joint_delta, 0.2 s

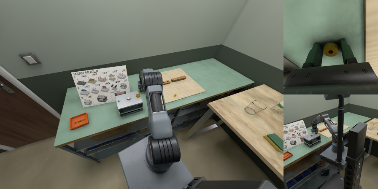R joints 20 58 69 0 54 0, 600 -199 12, 0 0 -100, -35 -94 0, 46. Torso joints 529. Base. Head -28 48. Camera 10 129 695, 59 -31 -74, -47 -88 0

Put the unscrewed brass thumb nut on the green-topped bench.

R500497501500503500500
